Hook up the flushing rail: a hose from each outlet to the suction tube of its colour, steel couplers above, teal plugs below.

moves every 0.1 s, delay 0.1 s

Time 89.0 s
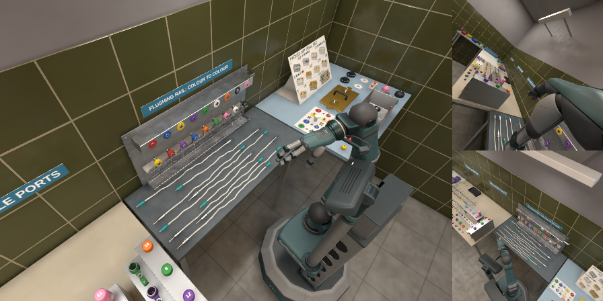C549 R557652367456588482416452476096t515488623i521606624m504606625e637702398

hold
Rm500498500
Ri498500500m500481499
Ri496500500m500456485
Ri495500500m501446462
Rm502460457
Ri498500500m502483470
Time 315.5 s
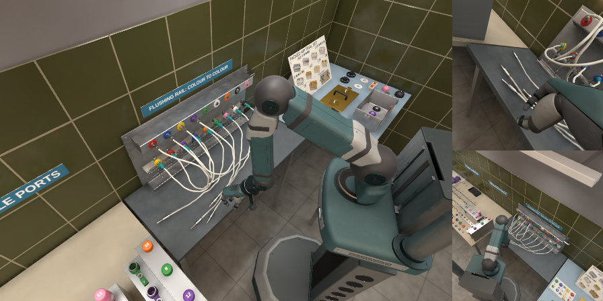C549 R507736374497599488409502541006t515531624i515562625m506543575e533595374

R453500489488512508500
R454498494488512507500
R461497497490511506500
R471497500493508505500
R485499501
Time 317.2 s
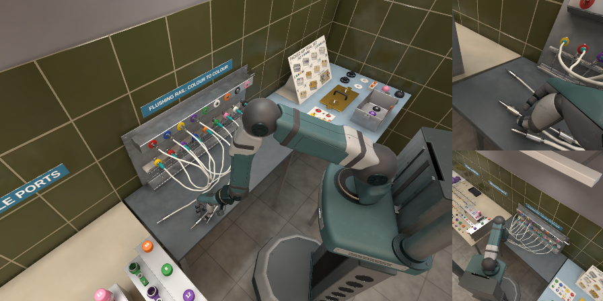C549 R480743366479593470419501558007t515531624i515563626m506543575e526607367

R501507500
R502505500
R501505499t499500500i499500499
hold
Rt499505500i500494500
R500504500t499504500i500496500
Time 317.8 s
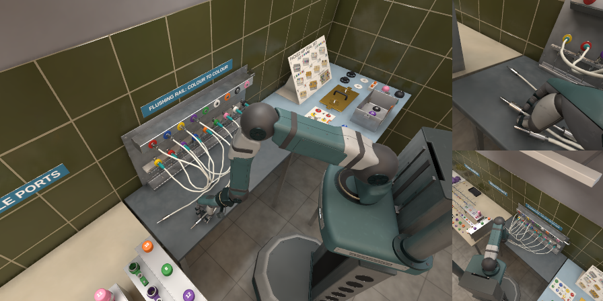C549 R480745366479593470419500558006t516532624i515562625m506543575e525610367

R500503500t499504500i500495500
Rt499505500i501494500
hold
Rt499505500i501494500
R500503501t500506498i501493498m500500499
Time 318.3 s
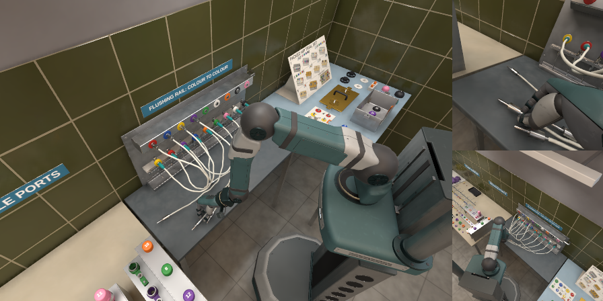C549 R480745366479593469419501558000t516536625i516556626m506543575e525610367

Rt500514495i502485494m500500497
R500502500t501523491i504477490
R500499500t501525491i504476490m500500497
R500494501m500500497
R500486501t501521492i504479491m500500497
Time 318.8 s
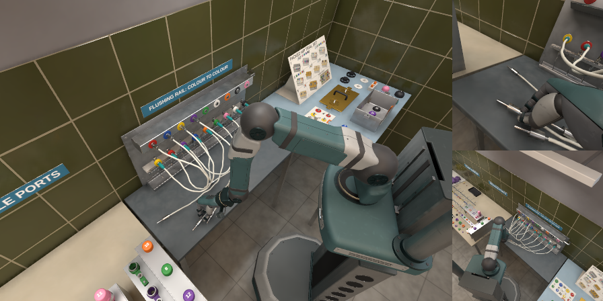C549 R480745366479593469419501558000t516537625i517554626m506543572e525609367

R500479500t500515495i502485495m500500497
R500479500t500513496i502487496m500500497
R500483500m500500497
R500490500m500500497
Rm500500497
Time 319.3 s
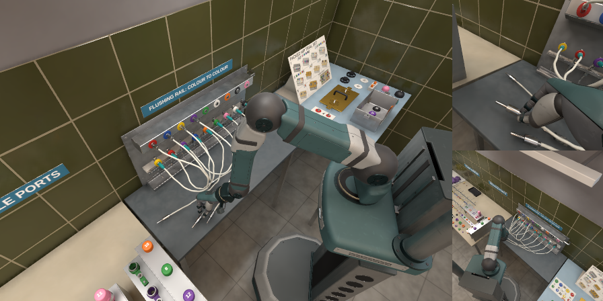C549 R480736366479593470419501558000t516536626i517553626m506544567e528601366

hold
Rm500501498
hold
R501498499
R504489494499499499500
R507477489499499498500
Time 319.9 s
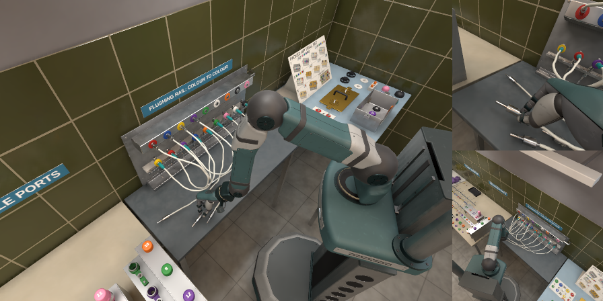C549 R480735366479593470419501558000t516536626i516553626m506545563e529600366

R512464486497500496500
R517456486496501495500
R521452492495504495500t500516495i502486495
R523452499494508495500t501518494i503484494
R524453507492512495500t501520493i503482493
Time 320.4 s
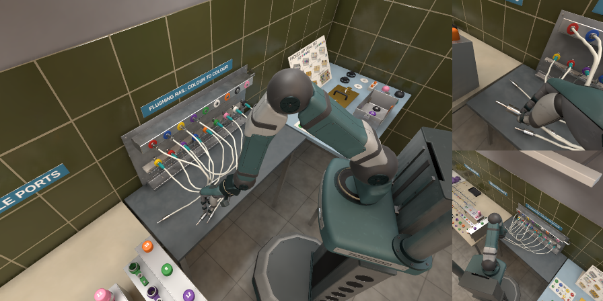C549 R487716361484592465420509559000t516536626i516553626m506545563e540581362

R523456513492515496500t501523492i503480492
R521462518492516497500t500525491i502479491
R519468522493517497500t499521493i499484493m500500501
R517472525493517497500t501515496i500490497m500500502
R515475527493517498500t502514496i501492497m500499504
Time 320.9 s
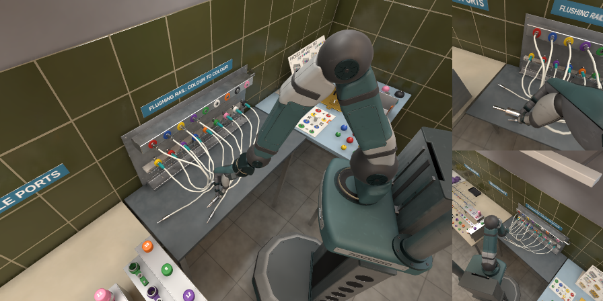C549 R499695367479588457439523576000t514536626i518550625m506545563e563562363

R514479528494518498500m500499504
R513482529494518498500
R511483530494518499500
R510484532495518499500m500500502
R509486533495517499500
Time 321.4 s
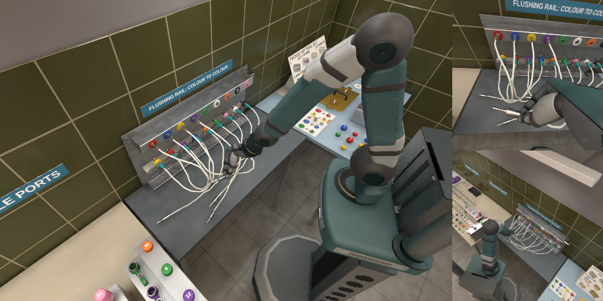C549 R505683381467583455467534588000t513537626i518552626m506544568e577556364

R508488533495518499500
R506490534495518499500
R505491536495518500500
R504492537495518500500
R503493538495518499500
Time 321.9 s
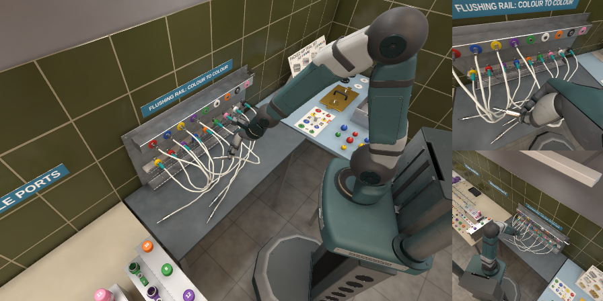C549 R508677398454579460496544590000t513537625i518552626m506544569e583554366

R502495540494518499500m500500499
R500497541494518499500
R498498543494517499500
R495500545494517499500
R492502546494517498500
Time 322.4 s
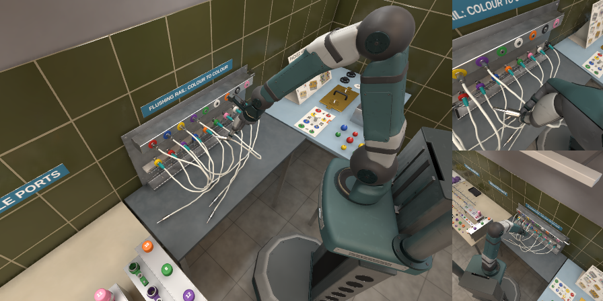C549 R507674419443576468526553581000t513537625i518552626m506544568e580556373

R489504547493517498500
R486506545492516496500m500500501
R484507540491514495500
R485505529493510496500
R488502518496505497500
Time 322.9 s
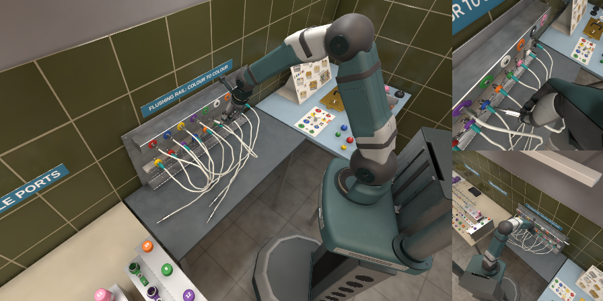C549 R500677442440576475550561561000t513537625i518552626m506544569e570566387

R494500508
hold
hold
hold
Rm500500499
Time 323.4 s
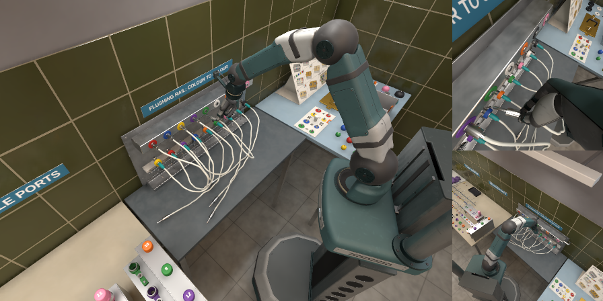C549 R497677447441576474555561557000t513537625i518552626m506544569e566569391

Rm500500498
R500500500499503500500
R500499501498506500500
R500499502497510499500
R500499503496513499500
R499499503496514499500
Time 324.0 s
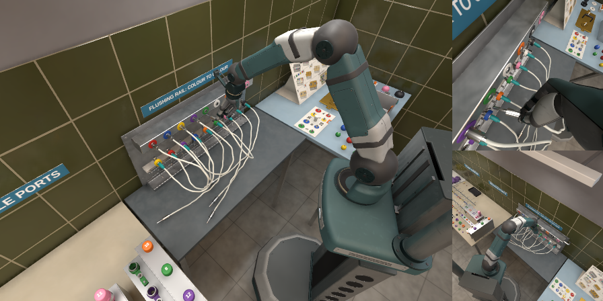C549 R497677447439576477559563550000t513537625i518552626m506544567e566570391

R500499502497511499500
R500499501498507499500
hold
hold
hold
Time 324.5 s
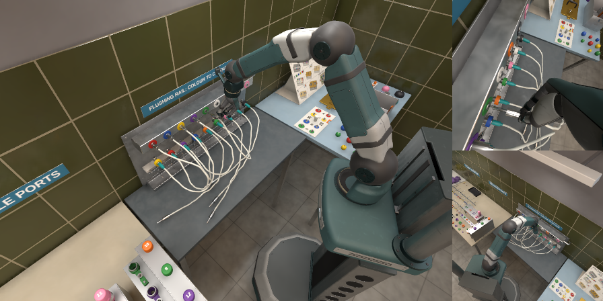C549 R496677448437576484568564537000t513537625i518552626m506544567e565570392

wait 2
R499500501
R498500502500501501500
R497500502
R497500503
R497500503500500500500
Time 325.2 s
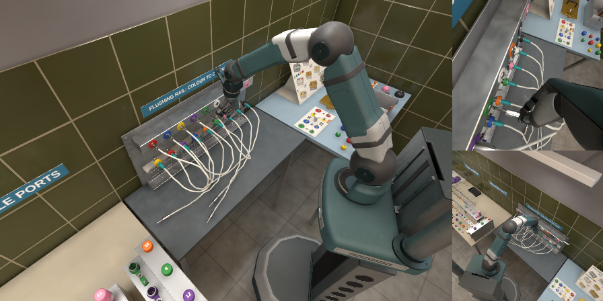C549 R495677449436576485568564536000t513537625i518552626m506544567e565571392

R496500504
hold
hold
hold
hold
R496499504
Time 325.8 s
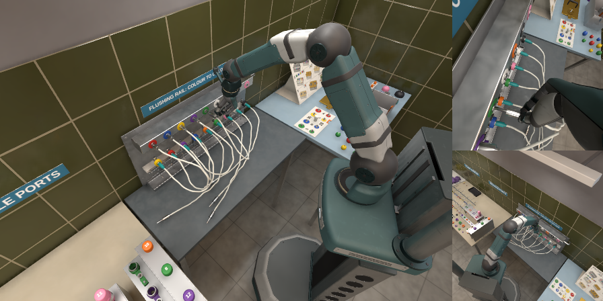C549 R494677450436576485568564536000t513537625i518552626m506544567e564572393

R492499507
R491500509
R491500509
R490501509
R489501507
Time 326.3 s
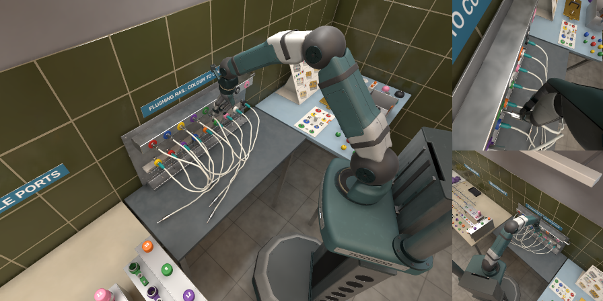C549 R491676454436576485568564536000t513542624i518550625m506544567e562575395

R490501507m500500501
R491502506
R492502504
Rm500500501
hold
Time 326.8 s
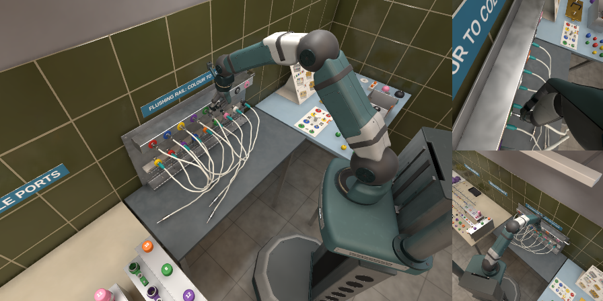C549 R488676457436576485568564536000t512542624i518551626m506544568e560578397

R497503499m500500501
hold
Rt504507498
R498503498
R504503493
R510503487
R515502482
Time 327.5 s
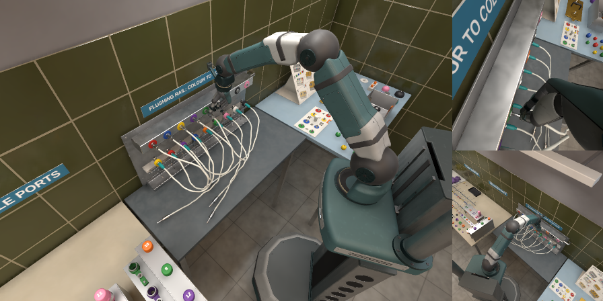C549 R488676457436575485567564536000t513542624i518551626m506544569e560577396

R517502481
R516501483
R513500487t503509497i500492497
R509500493t503510497i501490496
Rt504511497i502489496m500500499
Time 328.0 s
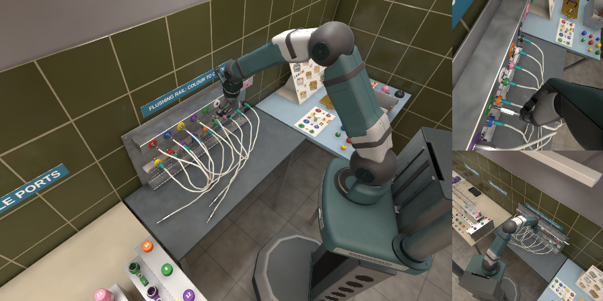C549 R496677448436575485567564536000t512542624i517550625m506544569e565570391

Rt504512496i502488495
Rt504512496i501489496m500500498
hold
Rt504510497i501491497m500500497
Rt503501500i500499500m500501498
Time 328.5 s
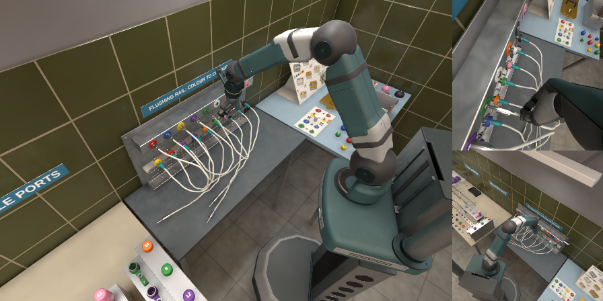C549 R497677448436576485568564536000t512542624i517550625m506544567e566570391

Rt503500499i500501500m500500502
R500500499t503501499m500500505
Rm500500506
Rm500500504
hold
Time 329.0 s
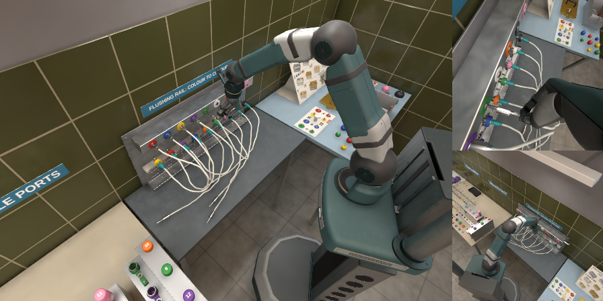C549 R497677448436576485568564536000t512539624i517549625m506544570e566570391

hold
Ri500502500
hold
hold
Rt502503499
hold
hold
Ri500502500
hold
hold
Ri500502500
Rm500500499
hold
hold
Rt502503499
hold
hold
Ri501502500
hold
Rm500500499
hold
hold
hold
hold
hold
hold
Ri500503500
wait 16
Rt501502498
Ri500503500
Rt501503498
R501498502501499501500t501503499i501503500
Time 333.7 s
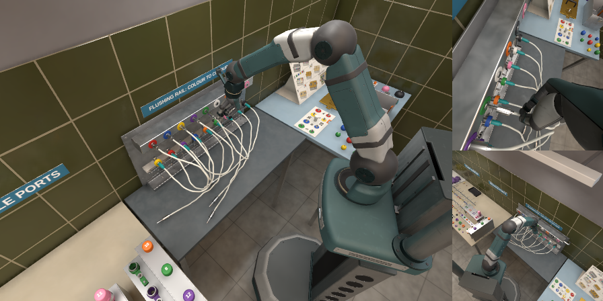C549 R497677448436576485568564536000t512539623i519549625m506544571e566570391

R504493506503496501500t501498500i500507501m500500501
R507487509505492502500t501491501i499514502m500500503
R507482512507489503500t501489501i499519502m500500504
R504485511507489503500t501492501i499515501
R497497505505492502500t501497500i499506498m500500501
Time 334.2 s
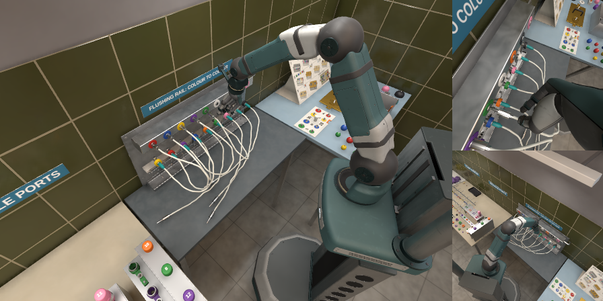C549 R499672451436575483561564547005t513531624i519559628m506543573e569567390

R493507500503495501500t501500500i498501499
R494507499i498499499
Rt500501501
hold
Rt500502500i499500500
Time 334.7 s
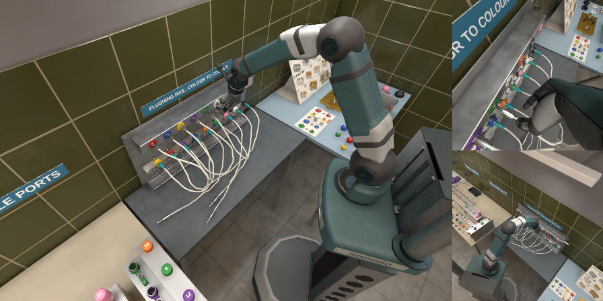C549 R497672452436574481555562555010t514529624i516564626m506544574e569568390

Rt501501500
hold
R499501499
R496505498500499500500t500501500
R493510497500498500500
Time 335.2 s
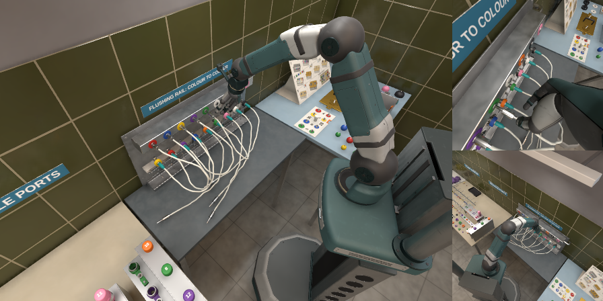C549 R497672452435574481555562555009t515530624i515564626m506543574e569568390

R491512497500498500500
R492511497500498500500
R492509497
R494508497500499500500
R497505499
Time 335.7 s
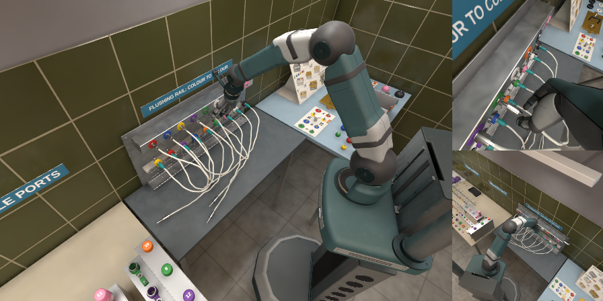C549 R493678450436574479554562557008t515531624i515564626m506543574e565571392

hold
hold
hold
Rt500505500i500495500
hold
Rt500505500i500495500
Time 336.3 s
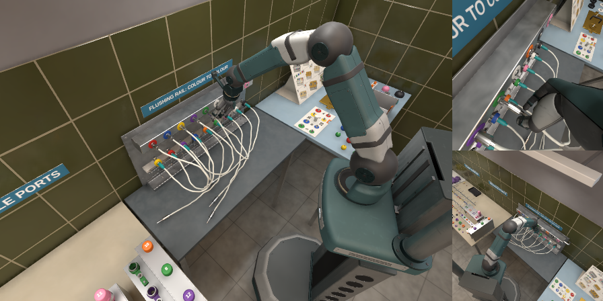C549 R492679450436574479554562557005t515533624i515562626m506543574e565571392

Rt500505500i501495500
Rt500504500i501495500
Rt500505500i501495500
Rt500505500i500499500
Rt501504498i501494498m500500499
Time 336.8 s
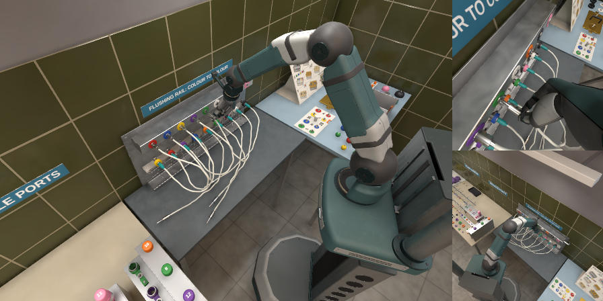C549 R493679450436574479554562557000t515540625i516556626m506543574e565571392

R499500500t501505497i501492497m500500497
Rt501507497i501491497
Rt501505499i501492498m500500497
Rm500500497
Rm500500497
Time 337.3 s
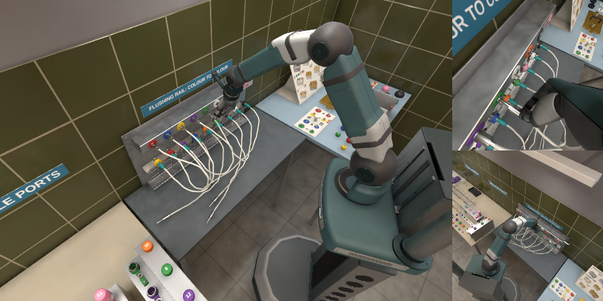C549 R493679450436574479554562557000t515543623i516553626m506544571e565571392

hold
Rt501505498
R497500501m500500501
R495499503
R492498506
R490498509t501506498i501491497
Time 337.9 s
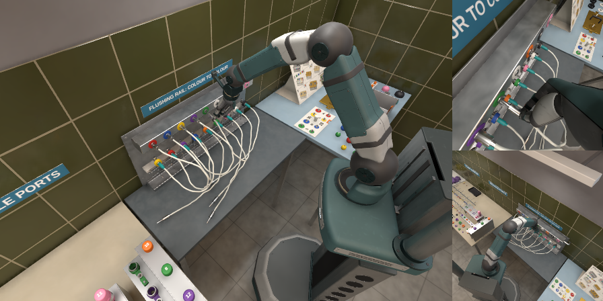C549 R492679450437574479554562557000t514542624i516553626m506544569e564572392

R487498512501500501500t502507498i502489496m500500499
R486500511t502506499i502490497
R489500508t502506498i502491497
R489501506t502505498i501492497
R490503506t502507498i501490497
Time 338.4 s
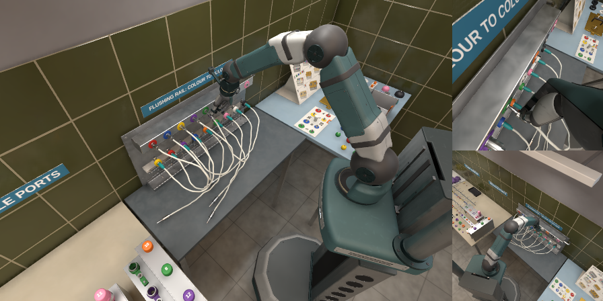C549 R489677455436574479553562557000t514543624i517553626m506544569e563574395

R492503503t502508498
Rt502506498i501492497
hold
Rt502506498m500500501
R497502498t502506499
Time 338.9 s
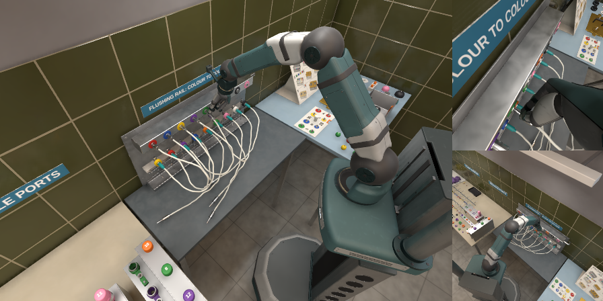C549 R487677457436574479553562557000t514542624i517552626m506544569e562575395

R497497497t501501499i500499499m500500502
R500493496t501493500i499508500m500500504
R507493493500501500500t501490500i499510500m500500505
R516496493i499511499
R520499493500502500500i499506500
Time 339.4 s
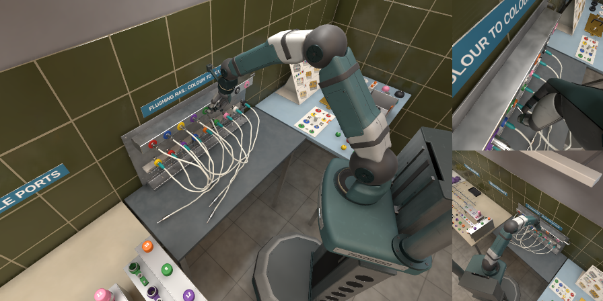C549 R488674455436574480554562557002t515534624i516558625m506543574e563573394

R519501494500502500500
R517502493
R513501494500501500500
R507500497
hold
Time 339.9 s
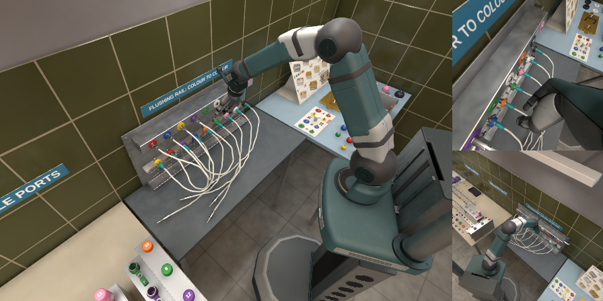C549 R497675452435574482555562556007t515532624i515562626m506544575e568568391

hold
hold
hold
R509509494502497501500
R518520489506493502500
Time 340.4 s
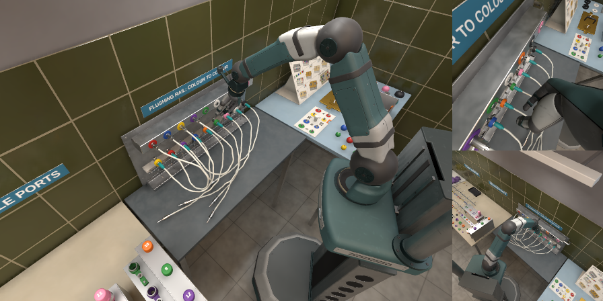C549 R497675452435574482555562556007t515532624i515562626m506544575e568568391

R525529482510490504500
R528535477512487504500
R528538473513486504500
R525537471513487504500
R522536469513487504500
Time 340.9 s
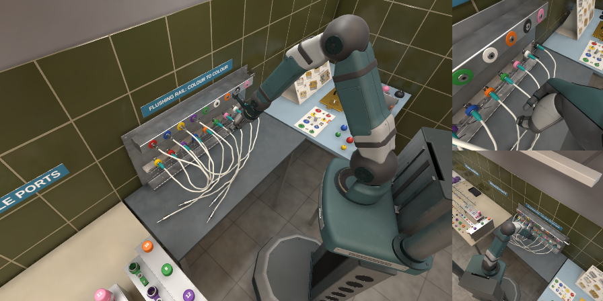C549 R511692440434573482537552577007t515532624i515562626m506544575e571566390

R518536467513486503500
R513535466513486503500
R509534465513486504500
R505532463513486504500
R502530462512486505500
